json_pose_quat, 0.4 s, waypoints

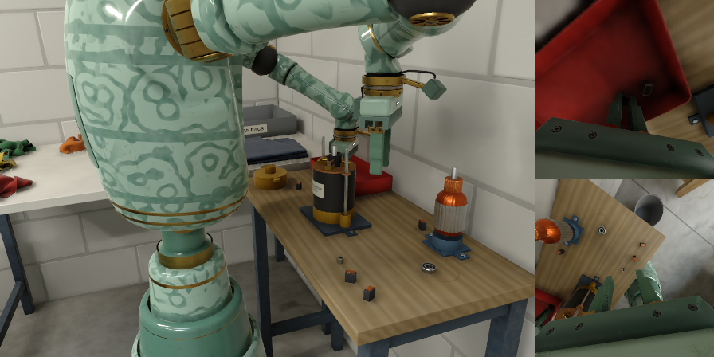R 327 -263 1010, 0 -1 -100, -73 -69 1, 39. L 506 179 808, -1 0 -100, -73 -69 1, 11. Base. Camera -77 -857 1243, 29 89 -34, 94 -33 -4
{"right": {"position": [0.327, -0.263, 1.010], "rotation": [0.005, 0.918, -0.396, 0.000], "gripper": 0.039}, "left": {"position": [0.506, 0.179, 0.808], "rotation": [0.003, 0.918, -0.396, -0.004], "gripper": 0.011}, "base": [0.000, 0.000, 0.000]}

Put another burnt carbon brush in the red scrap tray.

{"right": {"position": [0.327, -0.264, 1.010]}, "left": {"position": [0.506, 0.177, 0.807], "rotation": [0.002, 0.918, -0.396, -0.004], "gripper": 0.022}}
